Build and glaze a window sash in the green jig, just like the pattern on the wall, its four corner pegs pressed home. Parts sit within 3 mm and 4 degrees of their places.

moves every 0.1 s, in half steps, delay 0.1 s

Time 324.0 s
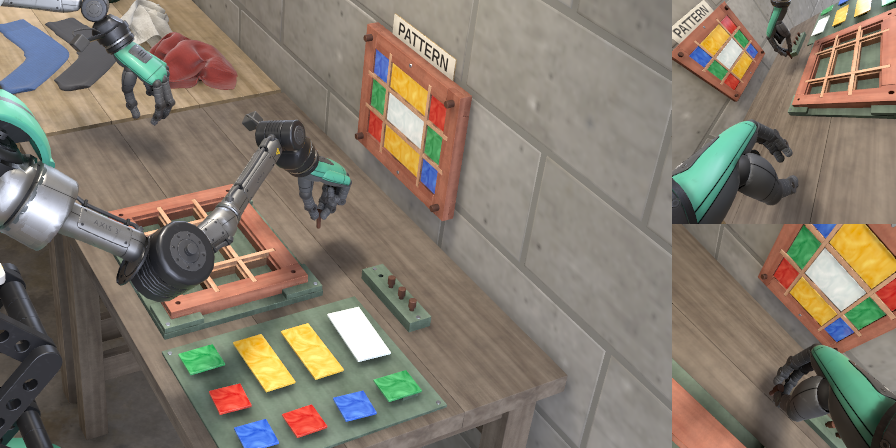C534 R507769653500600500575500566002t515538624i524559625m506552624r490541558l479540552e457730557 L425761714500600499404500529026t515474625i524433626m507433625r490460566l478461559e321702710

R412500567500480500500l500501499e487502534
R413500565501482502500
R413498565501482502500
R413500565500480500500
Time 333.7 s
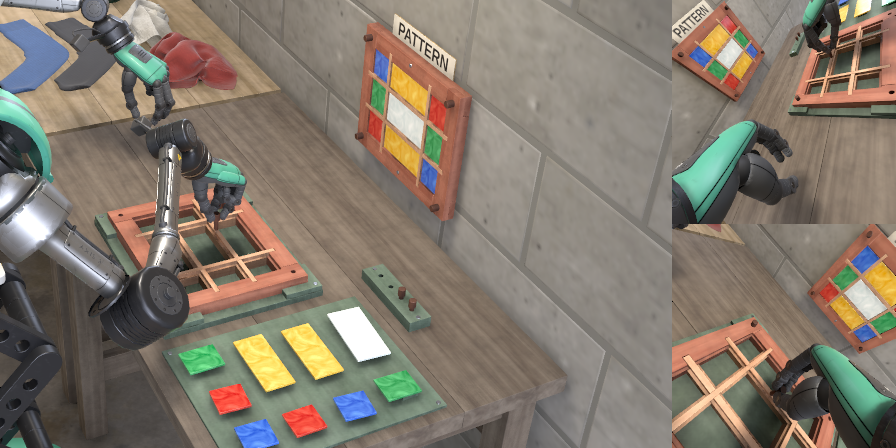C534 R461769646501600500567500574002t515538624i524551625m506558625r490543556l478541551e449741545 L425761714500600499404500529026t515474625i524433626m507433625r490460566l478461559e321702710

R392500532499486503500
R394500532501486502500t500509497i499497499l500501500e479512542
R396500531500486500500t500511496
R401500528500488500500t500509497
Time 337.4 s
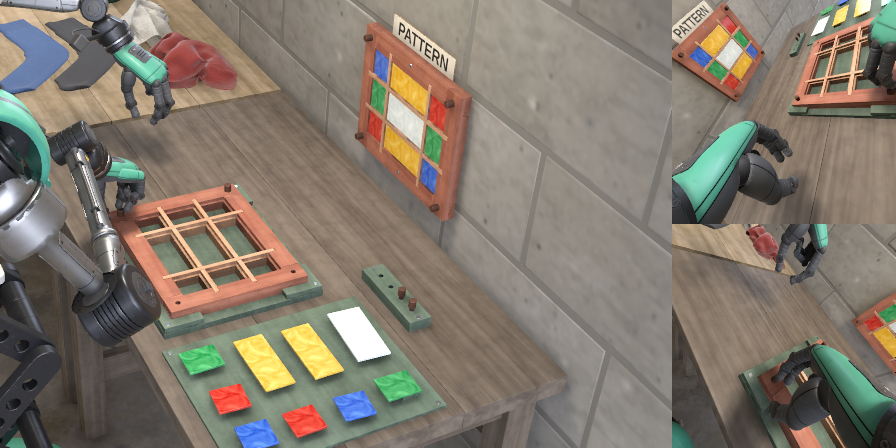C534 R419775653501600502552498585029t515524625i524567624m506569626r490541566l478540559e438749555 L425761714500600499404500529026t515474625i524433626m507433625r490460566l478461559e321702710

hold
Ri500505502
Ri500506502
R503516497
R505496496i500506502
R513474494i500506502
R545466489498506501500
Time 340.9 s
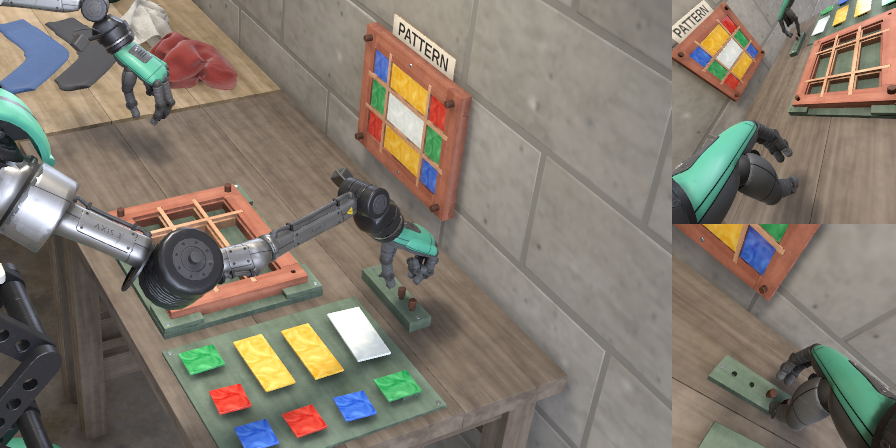C534 R545775614500600500588500548031t515524625i523569626m506569626r490541566l478540559e462724545 L425761714500600499404500529026t515474625i524433626m507433625r490460566l478461559e321702710

R498504501t500504500i500495500m500497500
R498520501t500506500i500493500m500494500
R497536499t500506500i500493500
R498528501t500506500i500493500m500494500
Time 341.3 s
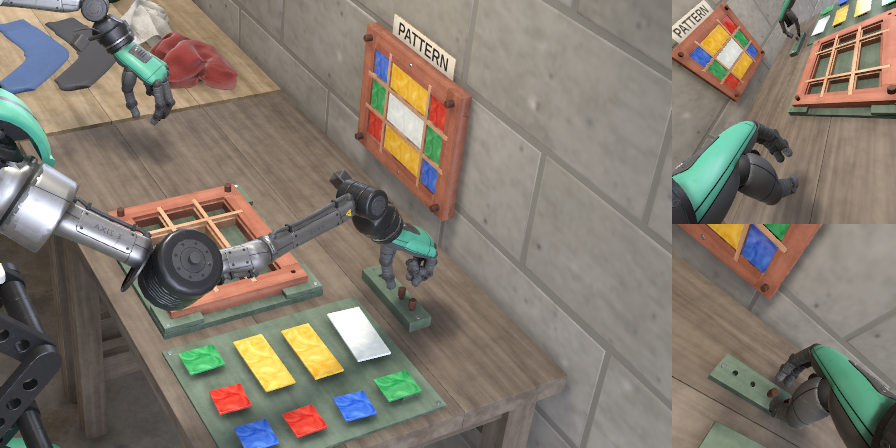C534 R545777614500600500588500548024t515527625i523565626m506567626r490541566l478540559e461725546 L425761714500600499404500529026t515474625i524433626m507433625r490460566l478461559e321702710

R500510500t500505500i500493500m500494500
Rt500505500i500493500m500494500
Rt500505499i500493499m500494499
Rt500506499i500493499m500494499
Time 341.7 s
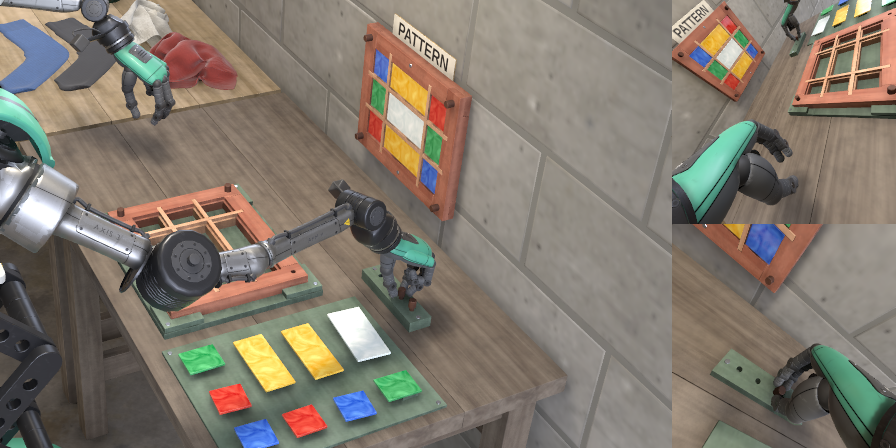C534 R545781615500600500588500548010t515533625i523557626m506559626r490541566l478540559e461726547 L425761714500600499404500529026t515474625i524433626m507433625r490460566l478461559e321702710

Rt500502499i500497499m500499499
Rt500506498i499497499m500498499r500500499
Rt501511497i499496498m499496498r500500497l501500498
Rt501513496i499494498m499495498
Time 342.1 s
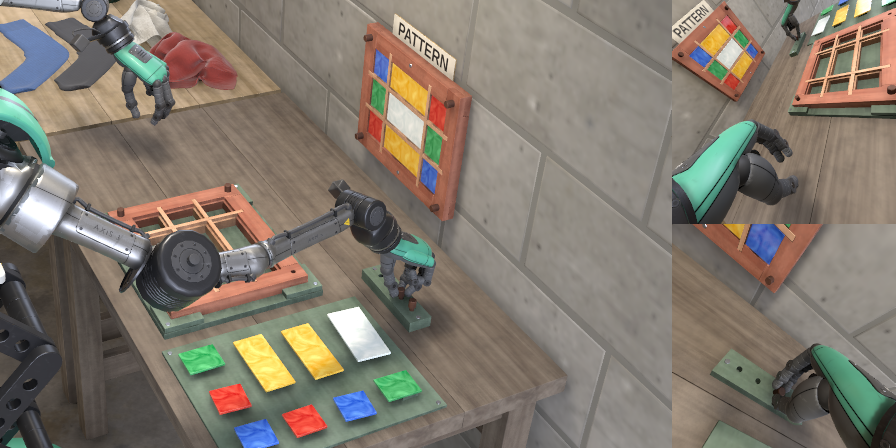C534 R545781615500600500588500548006t515534624i524554626m507557625r490541566l478540559e461726546 L425761714500600499404500529026t515474625i524433626m507433625r490460566l478461559e321702710

R499498498m499494497r500500497l501501497
R500488500i498494498m500493497r500500497
R498476501l500500498
R494460501500498500500m500492497r500500497l500500498
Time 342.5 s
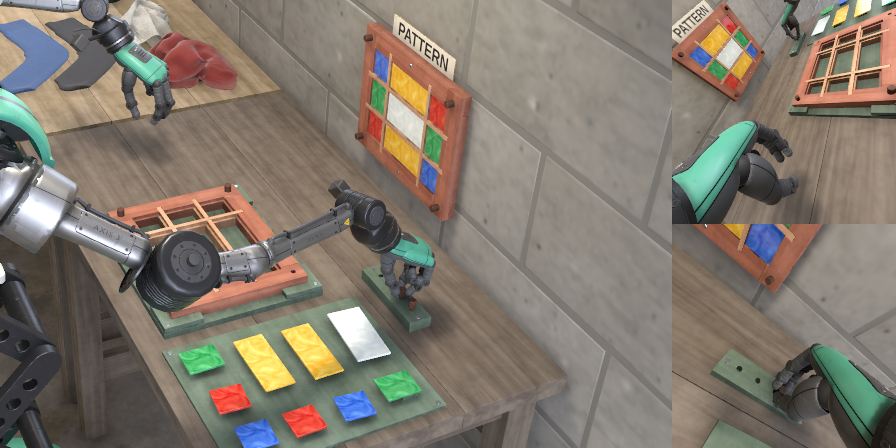C534 R545780614500600500588500548002t515537624i524552625m506557625r490541562l479540556e461726546 L425761714500600499404500529026t515474625i524433626m507433625r490460566l478461559e321702710

R481452502500494500500
R454454509500484500500r500500497l500501498
R425464513500476500500e494504448
R409480516500470500500r500501497l500501498
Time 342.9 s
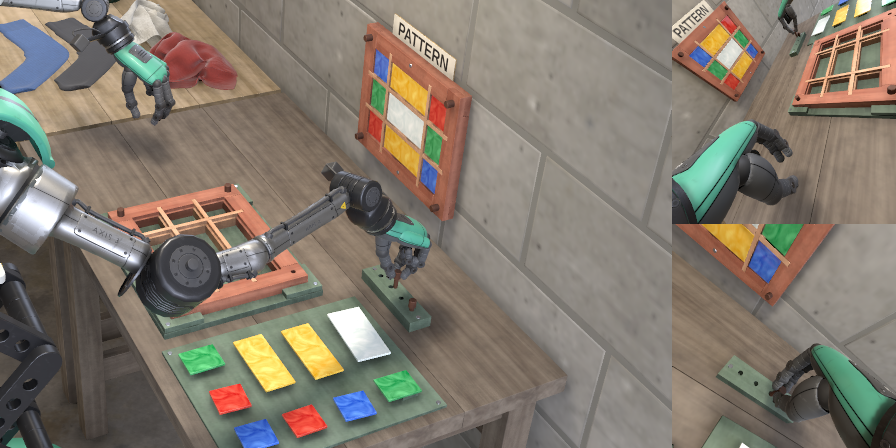C534 R540771615501600500585500552002t515537624i524552625m506557626r490541559l479541554e461725541 L425761714500600499404500529026t515474625i524433626m507433625r490460566l478461559e321702710

R401494518499468503500
R400502520499466503500
R401502519499466503500t501510497r499501499l500500499
R403502519501468502500
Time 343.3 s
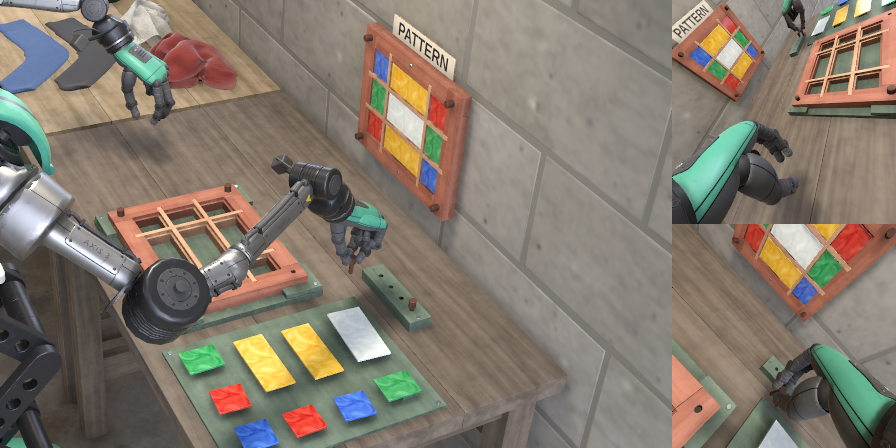C534 R520769619501600499571500570002t515537624i524552625m506557626r490542557l478541552e458728531 L425761714500600499404500529026t515474625i524433626m507433625r490460566l478461559e321702710

R409504516501470502500
R429514512499476503500
R452520510499484503500
R476516506
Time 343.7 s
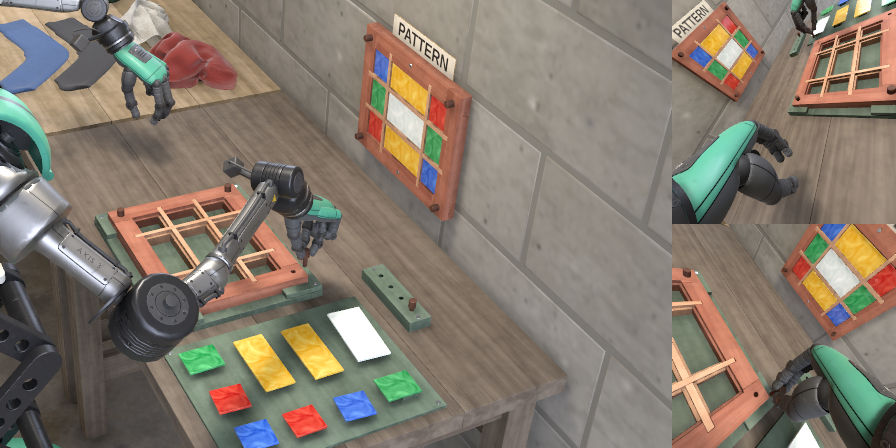C534 R502770623501600499555500583003t515537624i524552625m506557626r490542556l478541551e455730525 L425761714500600499404500529026t515474625i524433626m507433625r490460566l478461559e321702710

R492506501500496500500
hold
hold
hold
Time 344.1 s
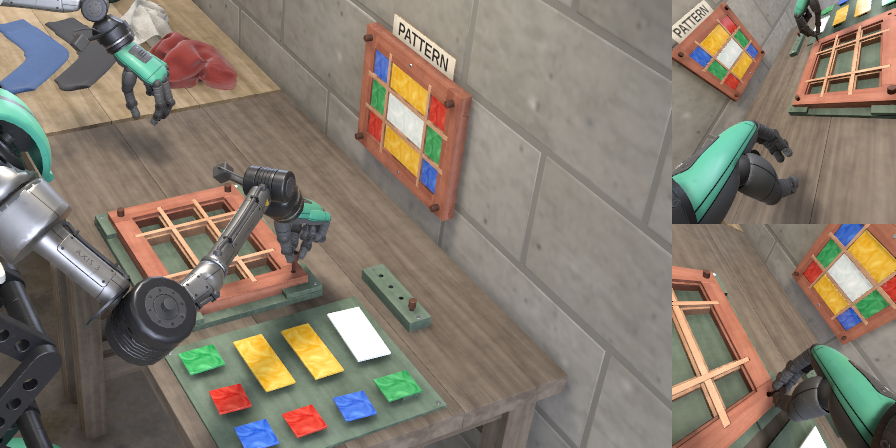C534 R499772623500600499552500585003t515537624i524552625m506557626r490542556l478541551e454731525 L425761714500600499404500529026t515474625i524433626m507433625r490460566l478461559e321702710

hold
R502500499
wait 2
R500500500
hold
Rm500492496r500501499
R498500501
R497502503501500497500
R495504504
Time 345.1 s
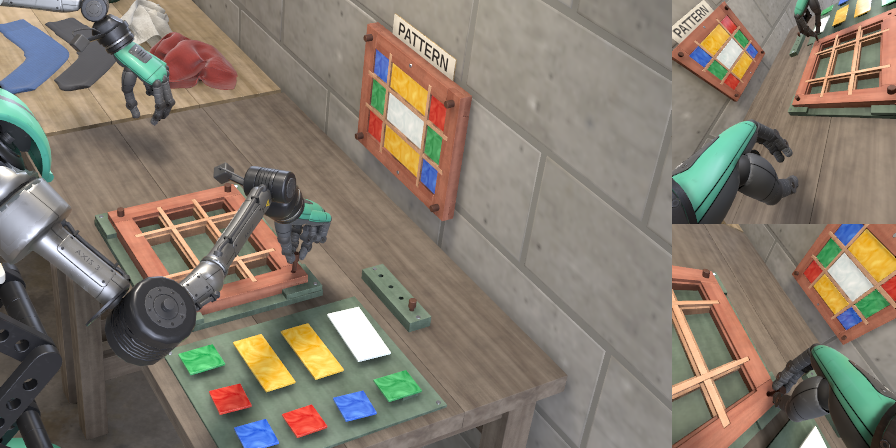C534 R499772623501600499552500585003t515537624i524552625m506557626r490543556l478541551e454731525 L425761714500600499404500529026t515474625i524433626m507433625r490460566l478461559e321702710

R496508502501500497500
R500512500
R500514500
R500510500
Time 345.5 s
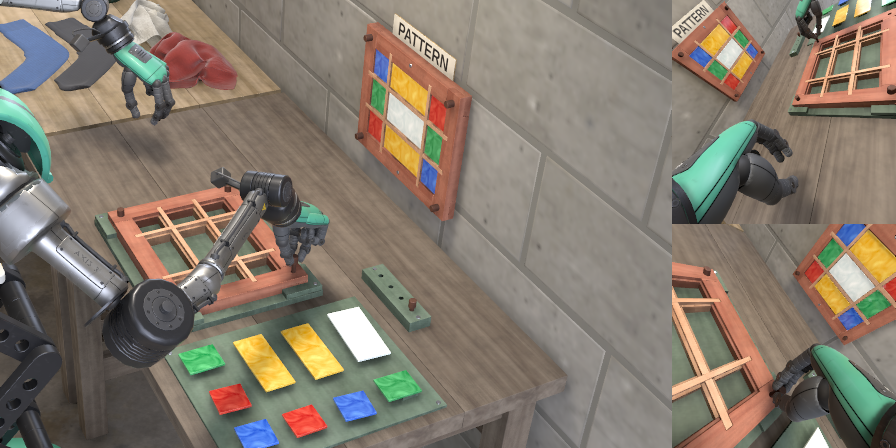C534 R499774624502600500552499585003t515537624i523552625m506557626r490543556l478541551e454731525 L425761714500600499404500529026t515474625i524433626m507433625r490460566l478461559e321702710

hold
hold
R500502500t501508498i499497499m500494497
R500504500t500503499i500499499m500498499
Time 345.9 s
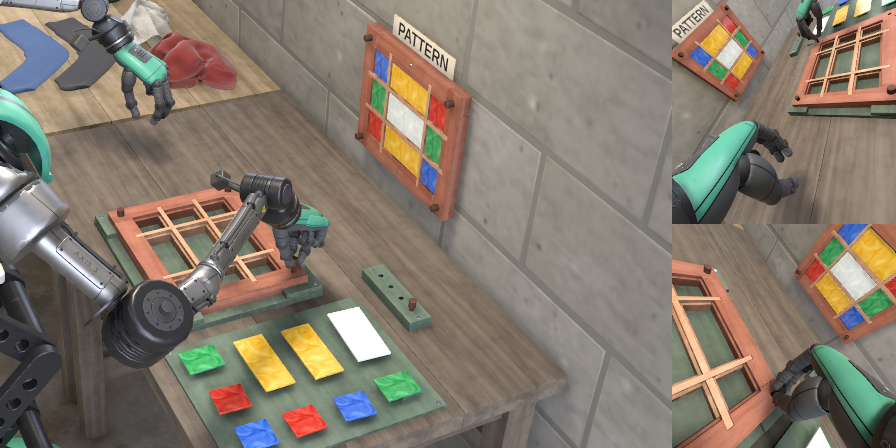C534 R499775624502600500552499585002t515537624i523552625m506557626r490543556l478541551e453732525 L425761714500600499404500529026t515474625i524433626m507433625r490460566l478461559e321702710

Rt500499500i500501500m500501500
R500500500t500499500i500502500m500501500
R500482500t500498500i500502500m500502500
R500466496t500498500i500503500m500502500
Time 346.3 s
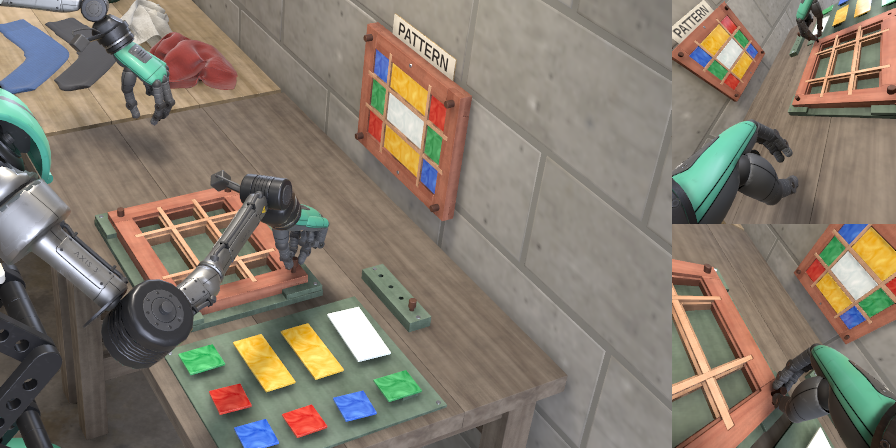C534 R499775624502600500552499585006t515535624i524553625m506559626r490543556l478541551e453732525 L425761714500600499404500529026t515474625i524433626m507433625r490460566l478461559e321702710

R498470477499500503500t500495499i500507500m500505499r500499501l500499501
R497488460500500504500t500489500i500514501m500510500r500499502l500499504
R498506466t500491500i500513500m500509500r500499505l500499503
R500520485i500509500r500499504l501499505
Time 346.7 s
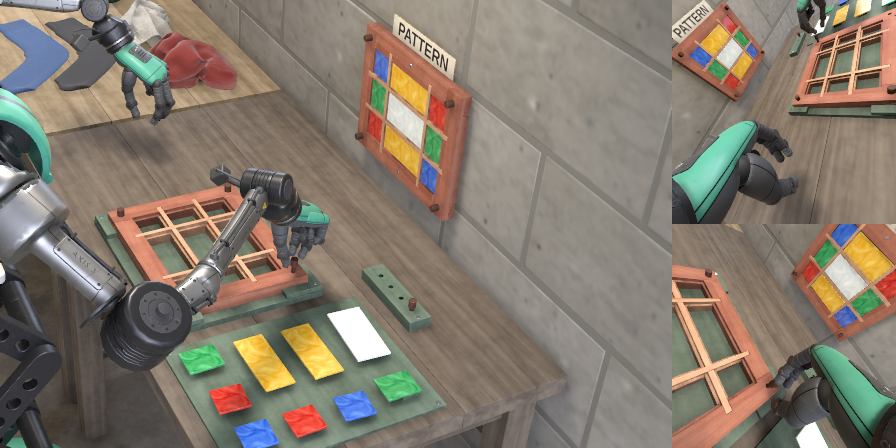C534 R499771618501600500552500585022t515527624i524563626m506566625r490542557l478540553e453730521 L425761714500600499404500529026t515474625i524433626m507433625r490460566l478461559e321702710

R499524498r500499506l501499504
R500528500r500499505l501499504
R500530500i500503501r500499505
R501530497r500500502
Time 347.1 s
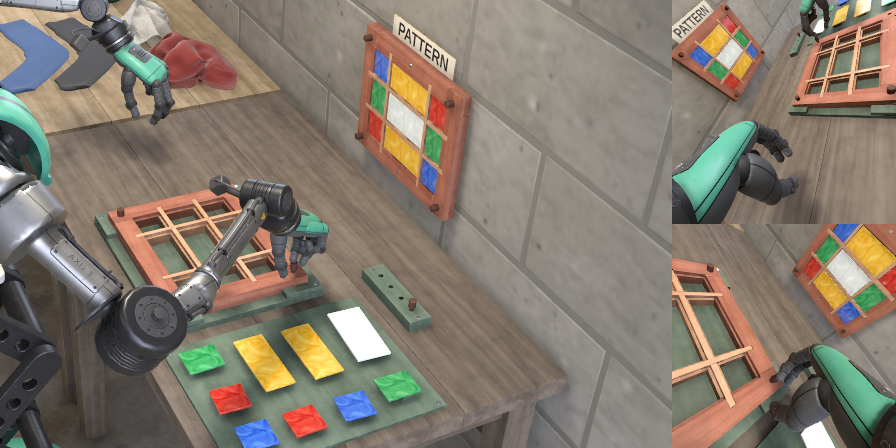C534 R498774618501600501552499585029t515524624i524566624m506570626r490540564l479539558e452730519 L425761714500600499404500529026t515474625i524433626m507433625r490460566l478461559e321702710

R500528496i500506502r500500501l500500501
R501522497
Ri500507502
hold
Ri501508502
